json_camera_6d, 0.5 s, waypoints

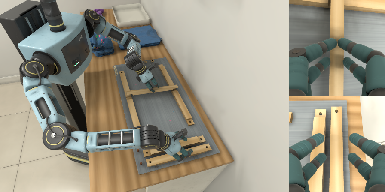R 166 215 747, 68 34 66, 26 72 -64, 37, tips 19 -27 131, 19 27 131, -19 27 131, -19 -26 131. L 59 -52 1020, 53 60 60, 24 57 -78, 0, tips 19 9 129, 19 -8 127, -19 -18 131, -19 18 131. Base. Camera 798, 1 -66 -75
{"right": {"position": [0.166, 0.215, 0.747], "rotation": [0.689, -0.604, -0.400, 0.261, 0.722, -0.640], "gripper": 0.037, "thumb": [0.019, -0.027, 0.131], "index": [0.019, 0.027, 0.131], "middle": [-0.019, 0.027, 0.131], "ring": [-0.019, -0.026, 0.131]}, "left": {"position": [0.059, -0.052, 1.020], "rotation": [0.815, -0.557, -0.159, 0.240, 0.575, -0.782], "gripper": 0.000, "thumb": [0.019, 0.009, 0.129], "index": [0.019, -0.008, 0.127], "middle": [-0.019, -0.018, 0.131], "ring": [-0.019, 0.018, 0.131]}, "base": [0.000, 0.000, 0.000]}

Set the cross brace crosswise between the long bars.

{"right": {"position": [0.166, 0.214, 0.747], "rotation": [0.694, -0.604, -0.392, 0.265, 0.721, -0.641], "gripper": 0.037, "thumb": [0.019, -0.027, 0.131], "index": [0.019, 0.028, 0.132], "middle": [-0.019, 0.028, 0.131], "ring": [-0.019, -0.028, 0.132]}, "left": {"position": [0.057, -0.043, 1.027], "rotation": [0.810, -0.569, -0.143, 0.262, 0.569, -0.780], "gripper": 0.000, "thumb": [0.019, 0.002, 0.126], "index": [0.019, 0.002, 0.123], "middle": [-0.019, 0.002, 0.123], "ring": [-0.019, -0.002, 0.123]}, "base": [0.000, 0.000, 0.000]}
